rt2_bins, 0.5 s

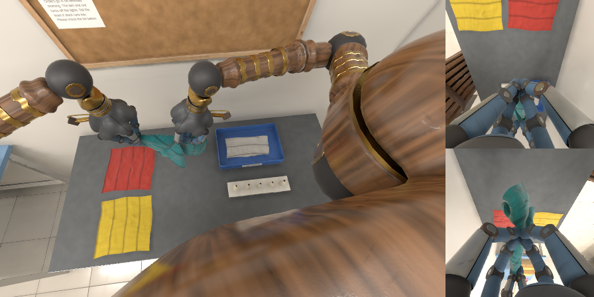R 458 -69 1244, 11 31 -95, -47 86 22, 4, tips 0 -13 175, 11 0 175, 2 11 175, -11 -3 175. L 521 91 1264, -2 -10 -100, 92 39 -6, 2, tips 0 10 182, 9 0 183, 2 -11 184, -10 2 184. Base. Head -28 64. Camera 92 -29 1861, 38 -20 -90, -46 -89 0

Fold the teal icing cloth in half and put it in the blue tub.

0 128 127 125 131 129 115 255 128 128 128 128 128 128 128 128 128 128 128 128 129 128 132 146 124 127 255 128 128 128 128 128 128 128 128 128 128 128 128 128 128 128 128 128
